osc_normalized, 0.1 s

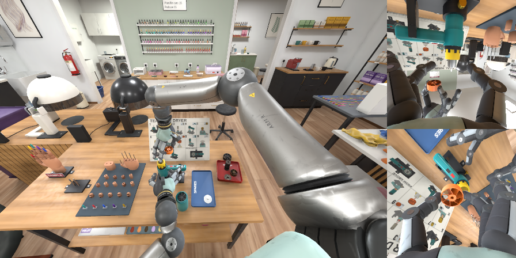R 627 -111 244, -1 -1 -100, -50 87 0, 34, tips 0 -26 144, 23 78 145, 0 26 146, -23 78 145. L 557 -52 157, 93 -11 -34, 12 99 1, 61, tips 0 40 145, 23 -101 131, 0 -39 147, -23 -101 131. Base. Head -24 36. Camera 136 -36 729, 74 -32 -59, -40 -92 0

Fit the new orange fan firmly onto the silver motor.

[0.029, 0.089, -0.037, -0.003, -0.001, -0.053, 0.70, 0.000, 0.000, 0.000, 0.000, 0.000, 0.000, 0.000, 0.000, 0.000, 0.000, 0.000, 0.000, 0.000, 0.000, 0.000, 0.000, 0.000, 0.000, 0.02, 0.000, 0.000, 0.000, 0.000, 0.000, 0.000, 0.000, 0.000, 0.000, 0.000, 0.000, 0.000, 0.000, 0.000, 0.000, 0.000, 0.000]
